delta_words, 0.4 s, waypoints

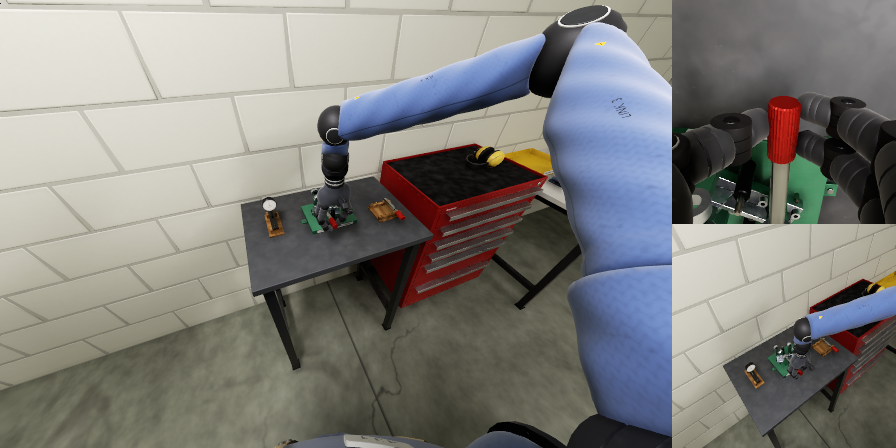R -11 537 611, -3 99 10, -93 1 -37, 15, tips 0 -20 176, 15 17 178, -15 18 178. Camera 1539, 0 66 75, 100 0 0

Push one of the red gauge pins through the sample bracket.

R left 15 up 1 away 38 tipaway 0 close 15t500522490i500482493m500481492
